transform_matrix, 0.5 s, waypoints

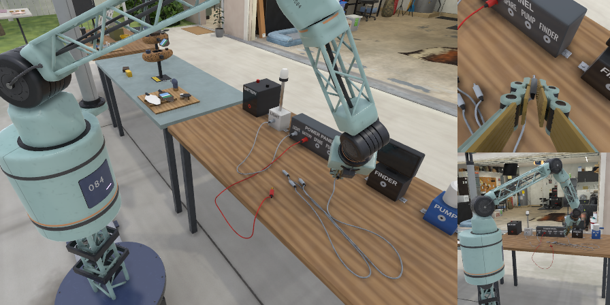R 868 380 90, -4 61 -79, 100 4 -2, 11. Base. Camera 775 -514 742, -28 77 -57, 94 35 0
matrix: -0.016 0.999 -0.038 0.868 0.793 0.035 0.608 0.380 0.609 -0.020 -0.793 0.090; gripper: 0.011
base: 0.000 0.000 0.000

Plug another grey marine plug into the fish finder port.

matrix: 0.332 0.909 0.253 0.975 0.718 -0.417 0.557 0.370 0.611 -0.003 -0.791 0.076; gripper: 0.000
